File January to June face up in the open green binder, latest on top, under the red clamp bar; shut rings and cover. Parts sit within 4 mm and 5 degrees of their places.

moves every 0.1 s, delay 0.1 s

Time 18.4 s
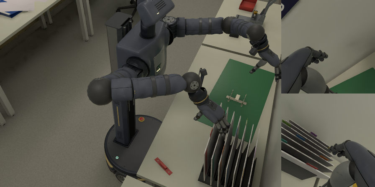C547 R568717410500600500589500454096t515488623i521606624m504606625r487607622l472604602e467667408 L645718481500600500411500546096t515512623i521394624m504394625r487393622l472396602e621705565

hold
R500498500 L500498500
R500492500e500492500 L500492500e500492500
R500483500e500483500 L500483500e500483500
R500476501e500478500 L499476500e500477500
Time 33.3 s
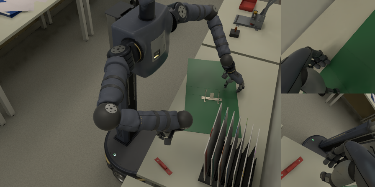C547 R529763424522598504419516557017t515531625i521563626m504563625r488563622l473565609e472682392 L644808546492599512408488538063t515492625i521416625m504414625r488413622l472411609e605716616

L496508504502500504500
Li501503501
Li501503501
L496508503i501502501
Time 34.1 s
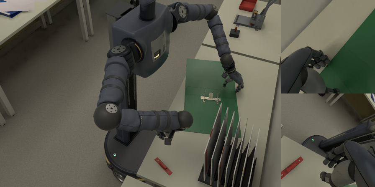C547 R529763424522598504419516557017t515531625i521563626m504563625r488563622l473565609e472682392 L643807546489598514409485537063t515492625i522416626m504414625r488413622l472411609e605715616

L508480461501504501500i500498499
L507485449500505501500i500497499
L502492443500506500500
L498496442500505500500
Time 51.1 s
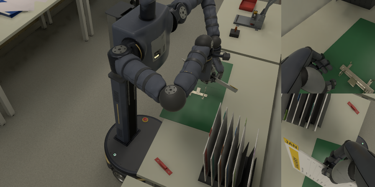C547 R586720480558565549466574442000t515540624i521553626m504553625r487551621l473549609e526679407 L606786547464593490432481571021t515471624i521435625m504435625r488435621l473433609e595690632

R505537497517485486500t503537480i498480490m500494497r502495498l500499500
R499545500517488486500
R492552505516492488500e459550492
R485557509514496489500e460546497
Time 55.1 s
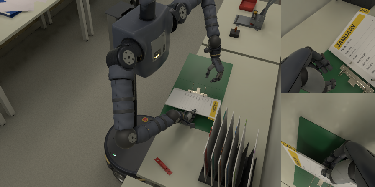C547 R575797488565509575503599485001t515538625i521554626m504554624r487552622l473550609e485740410 L606786547464593490432481571021t515471624i521435625m504435625r488435621l473433609e595690632

R502509499482493515500t500496500i499504500m500504500r500504500 L500496493t500496500i500504500r500504500l500504500
R502508498480492517500t500495499i500506499m500506500r500507500l500512500 L502492484m500504500
R501505498480492518500m500504501l500512500 L504486470499499501500t500493498i500503499m500501500
R500504496480492517500t500498500i501502500 L505479457t500499500i500501500m500501500
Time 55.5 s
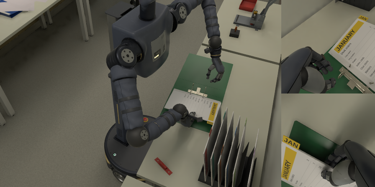C547 R575803487552541575486591460009t514534625i520558625m503558624r487558622l473557609e499736410 L606785543464593490433481571014t515468624i521439625m504438625r488438621l473436609e595691631

R499502494481492516500l500505500 L504475448498499501500t500495499i500503500
R498501492482493515500t501501500m501500500l499500500 L504474445498498501500t501490497i500506498m500502499
R497497489486495511500l499498500 L504472445498498501500t500499500i501500500m500500501
R495493487490498507500t500499500i500501500m501502500r500502500l500499500 L505470446498498500500t499505502i500497501m500500501
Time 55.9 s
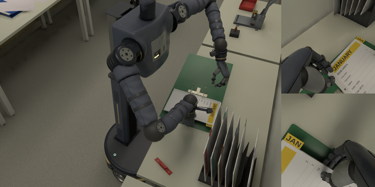C547 R574805484531570564472571435014t515532624i521561626m504561626r487561622l473566609e515731414 L608775523462592487431481570006t516462623i521442625m504439624r488438621l473437609e602703624

R490485485494503505500t500498500i500502500m500502500 L504469447498498499500
R485477483497508504500 L503467448498498499500e524519455
R476475478499514505500 L504465449498497499500t500502500
R469476474500520506500 L504464450498497498500
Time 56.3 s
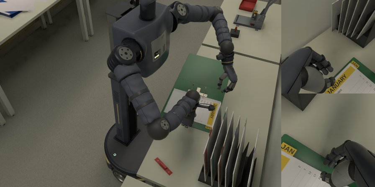C547 R570799478526579555464561430016t515531624i521562626m504563625r487563622l473565609e517727411 L609762500463591484429484569012t515466625i521440625m504439625r488438621l473437609e612715606

R465478472500525508500e468486478 L503463451498497498500
R464480470500527509500 L503462452498497497500
R466480469500527509500 L502462452498496497500
R467481469500526509500 L499464451497495497500
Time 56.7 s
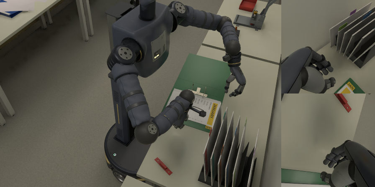C547 R556789466535583544436555447017t515531624i521563626m504563625r487563622l473565609e503721402 L611746479466592480426487566013t515467624i521440625m504439625r488438621l473437609e620717583

R471482469500526510500 L495468448498495497500
R474483468500527510500 L492474446499495497500e503487439
R480484467500527510500 L487482445499494497500e497487438
R484484467500526510500 L482491446500493497500e491491439
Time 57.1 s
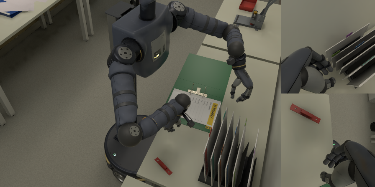C547 R543782452538588529414545477017t515531624i521563626m504563625r487563622l473565609e488715397 L610732456471593475421492561013t515467624i521440625m504439625r488438621l473437609e623713557

R487483469500526510500 L477501449500493498500e485496442
R488482470500526510500 L476508455501493498500e482498450
R488481472501526510500 L480509468501495498500
R488479474501526510500 L486508481500497499500
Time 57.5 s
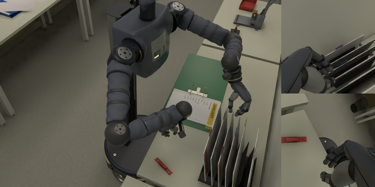C547 R536775437533593516406531513017t515531624i521563626m504563625r487563622l473565609e477708394 L601732434477594474415494552013t515467624i521440625m504439625r488438621l473437609e617711533

R488478477500525509500 L493505492
R489479480500523508500
R492484485500518506500
R494490490500512504500
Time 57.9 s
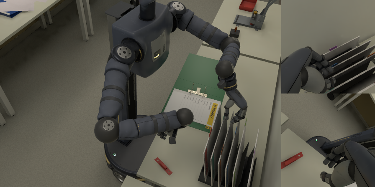C547 R531766427524597506414519548017t515531624i521563626m504563625r487563622l473565609e469703394 L597734429479594473414494550013t515467624i521440625m504439625r488438621l473437609e614711527

R497495496
hold
R501500500500500500500
hold
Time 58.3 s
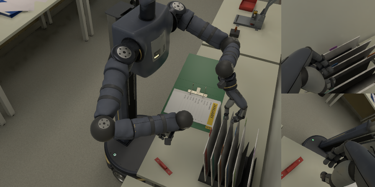C547 R529763424521598504419516557017t515531624i521563626m504563625r487563622l473565609e466701394 L597734429479594473414495550013t515467624i521440625m504439625r488438621l473437609e614711527

hold
L501505500
L501511499
L502520499500499500500
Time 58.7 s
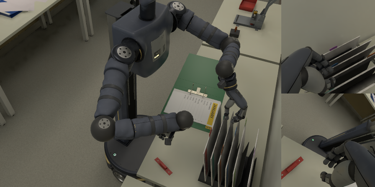C547 R529763424521598504419516557017t515531624i521563626m504563625r487563622l473565609e466701394 L597734429479594473414495550013t515467624i521440625m504439625r488438621l473437609e614712527

L502525499
L502525499
L501520499t500496500i500505500m500505500r500503500l500503500
L500515500t500496500m500505500r500504500l500504500
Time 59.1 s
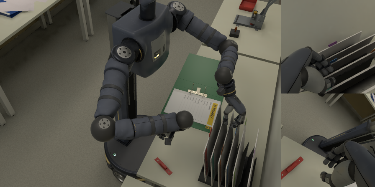C547 R529763424521598504419516557017t515531624i521563626m504563625r487563622l473565609e466701394 L598744429479594473413494549012t515466624i521440625m504439625r488438621l473437609e613717529

L499509501t500496501i500506500m500505500r500504500l500504500
L498507501t500496500i500501499m500500499r500504500l500504500
Lt500496500i500501499m500500499r499501501l500504500
Lt500497499i500505499m500503499r499500500l500507500
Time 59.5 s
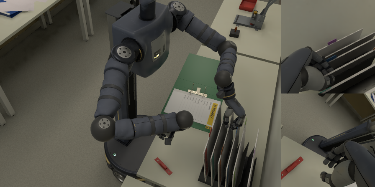C547 R529763424521598504419516557017t515531624i521563626m504563625r487563622l473565609e466701394 L599747428479594473413495549004t515461625i521443626m504442626r488443621l473441609e612719529

Lt502486494i500511497m500506498r500502499
Lt503474487i499519493m500510496r501505498
L497497503500502499500t505466481i498523490m501512495r501506498e503495501
L496491505499504497500
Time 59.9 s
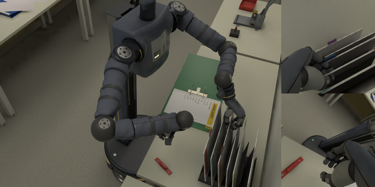C547 R529763424521598504419515557017t515531624i521563626m504563625r487563622l473565609e466701394 L599748428479594473413495549000t515458624i522444626m504443625r487443621l472447609e612719529

L496482510498506495500t504468482i497522489l500502499
L497472517496507493500
L502468528496506491500l500501500
L508470538496505491500
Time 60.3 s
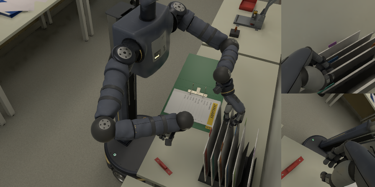C547 R529763424521598504419515557017t515531624i521563626m504563625r487563622l473565609e466701394 L598742432484594471417503556000t516458624i522444626m505445625r488446621l473449608e616716533

R500500501 L514475547496503494500e518490546
L518480553497500496500e516491553
L521485557i497524489r500500501l500501500e512492559
L522490558499500499500e506494564
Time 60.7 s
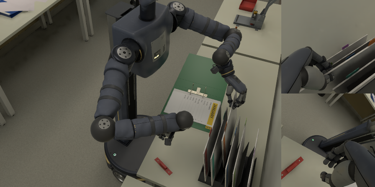C547 R529763424521598504419515557017t515531624i521563626m504563625r487563622l473565609e466702394 L603732447492594467420514558000t517458623i522444626m505445625r488448620l473449609e623712551

L523493557500500499500e502492568
L524495557t502469482r500503499e496489570
L524496557e489487571
L524495557e482484572
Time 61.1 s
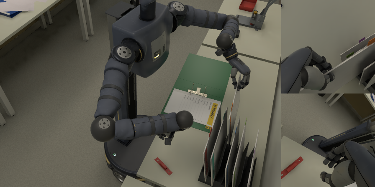C547 R529763424521598504419516557017t515531624i521563626m504563625r487563622l473565609e466701394 L613728472495594465420517557000t517457623i521443626m505445625r488447621l473450609e624709580

L523495554501502500500e477480567
R500499501 L522495548502504500500t501470483i498526487r500502499e475478558
R503497504500501501500 L518496535504508499500
R507493509500502502500 L514496521505512498500
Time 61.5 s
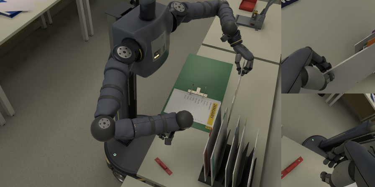C547 R529763424521598504419516557017t515531624i521563626m504563625r487563622l473565609e466701394 L624727498494594467421516560000t517457623i521443626m505446625r488449621l473450609e615701608

R515488517501504504500 L509496507507517495500
R522483526502506506500e533499497 L505496499508521493500
R528478534502508507500 L499499499506523492500t500471484m500509495
R533474539501510508500 L493502502504523492500
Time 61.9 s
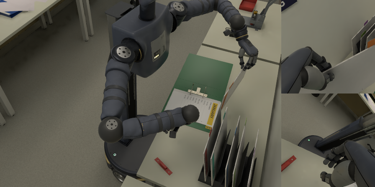C547 R533759430517598504421512561017t515531624i521563626m504563625r487563622l473565609e476702393 L628725503494597476436515575000t517456623i521443626m505446625r487449621l473450609e613697612

R535473542501510508500 L484506504500523496500
R536473543501510508500 L476511504498523502500
R537474542501510508500 L471517502495522509500
R538475541501510508500 L469520499494521514500t499472485r501503499
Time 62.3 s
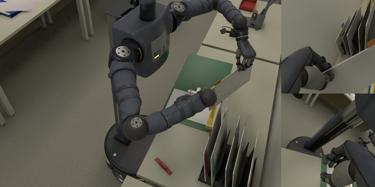C547 R549747449505600504431500572017t515531624i521563626m504563625r487563622l473565609e499701395 L622728504493598482469515594000t517456623i521443626m504446625r487449621l473450609e611697615

R538477541501511508500 L471519498494518515500
R537477542501511507500 L475516497494514513500
R537477543500511507500 L482511498495510510500
R536478544500512508500 L488507499497506507500
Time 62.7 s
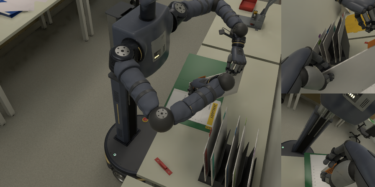C547 R565736466493600505444492582017t515531624i521563626m504563625r487563622l473565609e521699404 L610736504469593479492520598000t517456623i521443626m504446625r488449621l473450609e610701616

R533481545500513509500 L494503500499503504500
R530483546499514509500
R524486543499514508500
R517490538499512507500
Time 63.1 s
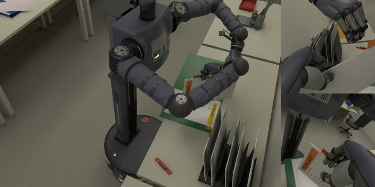C547 R578729483482598507459486590017t515531624i521563626m504563625r487563622l473565609e539694417 L606738503462590478496522597000t517457623i521443626m504446625r488449621l473450609e610703615

R510494527499509505500
R506497517499506503500
R502499507500504501500 Lt498472485i498527486
hold
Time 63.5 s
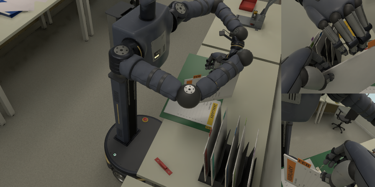C547 R585725498473596508476485596017t515531624i521563626m504563625r487563622l473565609e545692425 L606738503462590478496522597000t517457623i521443626m504446625r488449621l473450609e610703615

hold
hold
R500505499
R501511499501500500500
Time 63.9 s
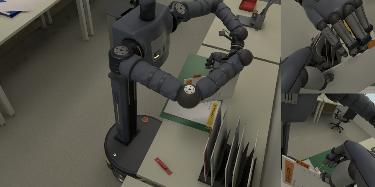C547 R585725499473596509478485596017t515531624i521563626m504563625r487563622l473565609e545692425 L606738503462590478496522597000t516457623i521443626m504446625r488449621l473450609e610703615

R501518498503500500500
R501523497503500500500
R501523498502500500500 Lt497472485
R501520499t500504500i500495500m500496500r500496500l500497500
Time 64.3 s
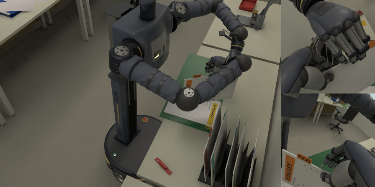C547 R586732498473596512478482596017t515531624i521563626m504563625r487563622l473565609e544697424 L606738503462590478496522597000t516457623i521443626m504446625r488449621l473450609e610703615

R501514500m500495500r500495500l500496500
R500509500t500504500i500494500m500495500r500495500l500496500
R500505500t500504500i500494500m500495500r500495500l500496500
Ri500499500m500495500r500495500l500496500
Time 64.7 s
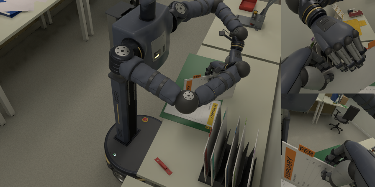C547 R586738498473595513477481596009t515535624i521558626m504558626r487559622l473562609e544700424 L606738503462590478496522597000t516457623i521443626m504446625r488449621l473450609e610703615

Rt500504500i500500499m500494500r500495500l500496500
Rt500504500m500495499r500495500l500496500 Lt497473486i498527486
Rt500504500m500500499l500496500
Rt501505498i500496499m500497498r500498499l500494500
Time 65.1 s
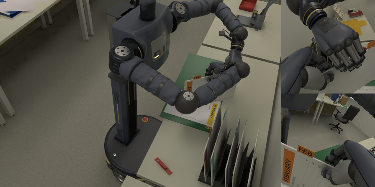C547 R586739498473595513477481596002t515538624i521557625m504554626r487554622l473557609e544701424 L606738503462590478496522597000t516457623i521443626m504446625r488449621l473450609e610703615

Rt502519492i499489497m500493497r501495498
Rt504531484i499483493m501489495r501494497l501499500
Rt505534481i499482492m501489494r501494497l501497499
Rt505534481m501488494r501494497 Lt497478490i499522490m500507497
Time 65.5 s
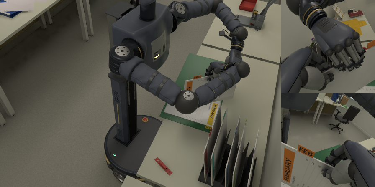C547 R586739498473596512477481595000t515540624i521554625m504553626r487553622l472554610e544701425 L606738503462590478496522597000t516457623i520443626m504446625r488449621l473450609e610703615

Lt498491497i500509497m500503499r500501500
Rt503533482i495483492l501497499 L500499500499501500500t500501500i500499500m500499500r500499500l500499500
L501496500t500502500i500498500m500498500r500498500l500498500
L502492501500500500500t500503499i499498499m500497499r500497500l500496500
